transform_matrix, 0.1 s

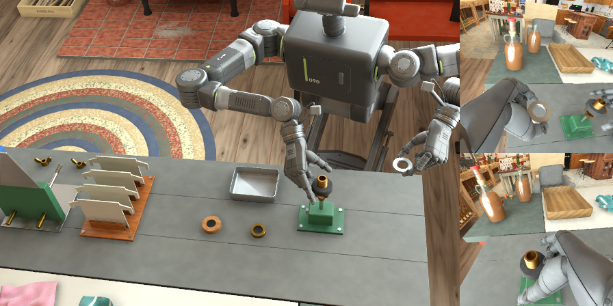R 495 127 165, 0 67 -74, 100 0 0, 71, tips 15 -12 123, 15 106 124, 6 44 74, -10 40 66, -21 39 60. L 403 317 232, 31 -60 -74, -89 -46 0, 26, tips 15 -19 124, 14 -75 125, 6 -45 62, -10 -43 56, -22 -42 51. Camera 1373 434 1329, -56 -37 -74, -45 89 -10
right matrix: 0.004 1.000 0.000 0.495 0.744 -0.003 0.668 0.127 0.668 -0.003 -0.744 0.165; gripper: 0.071; thumb: 0.015 -0.012 0.123; index: 0.015 0.106 0.124; middle: 0.006 0.044 0.074; ring: -0.010 0.040 0.066; little: -0.021 0.039 0.060
left matrix: 0.336 -0.890 0.309 0.403 -0.660 -0.456 -0.596 0.317 0.672 -0.004 -0.741 0.232; gripper: 0.026; thumb: 0.015 -0.019 0.124; index: 0.014 -0.075 0.125; middle: 0.006 -0.045 0.062; ring: -0.010 -0.043 0.056; little: -0.022 -0.042 0.051

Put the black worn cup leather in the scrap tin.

right gripper: 0.072; ring: -0.010 0.041 0.066; little: -0.021 0.039 0.059
left gripper: 0.011; thumb: 0.016 -0.033 0.122; index: 0.016 -0.061 0.123; middle: 0.006 -0.045 0.063; little: -0.021 -0.041 0.051
